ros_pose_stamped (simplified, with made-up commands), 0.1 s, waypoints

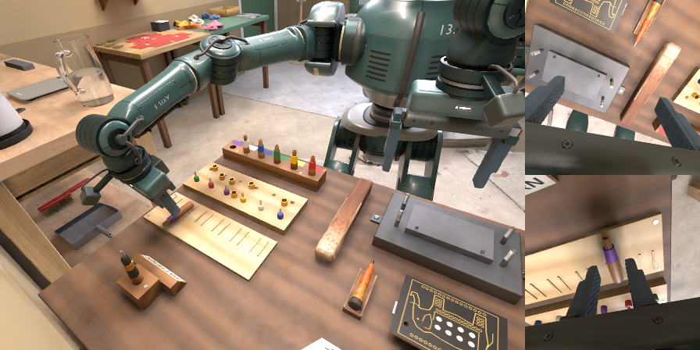R 554 -420 48, -28 7 -96, -28 -96 1, 31. L 479 42 200, 0 0 -100, 0 -100 0, 110. Base. Camera 870 -54 455, -72 -32 -61, -37 93 -5
right_pose: {position: {x: 0.5535, y: -0.4196, z: 0.0475}, orientation: {x: -0.980, y: 0.139, z: 0.143, w: 0.017}}
right_gripper: {position: 0.0315}
left_pose: {position: {x: 0.4786, y: 0.0425, z: 0.1998}, orientation: {x: 1.000, y: 0.000, z: 0.000, w: 0.000}}
left_gripper: {position: 0.1100}
base: {forward: 0.0000, left: 0.0000, turn_left: 0.000}

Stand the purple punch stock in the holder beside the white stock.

right_pose: {position: {x: 0.5534, y: -0.4199, z: 0.0245}, orientation: {x: -0.980, y: 0.137, z: 0.141, w: 0.017}}
left_pose: {position: {x: 0.4784, y: 0.0424, z: 0.1997}, orientation: {x: 1.000, y: 0.000, z: 0.000, w: 0.000}}
base: {forward: -0.0002, left: 0.0002, turn_left: 0.000}
